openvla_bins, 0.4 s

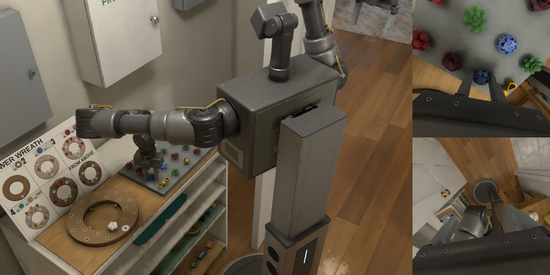R 540 -366 1322, -7 81 58, 61 50 -62, 110. L -227 161 1658, 3 79 62, 97 13 -20, 35. Base. Camera 2031, -3 -79 -62

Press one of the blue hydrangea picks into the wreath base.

128 128 128 128 128 128 255 128 122 123 128 128 128 0 128 128 128
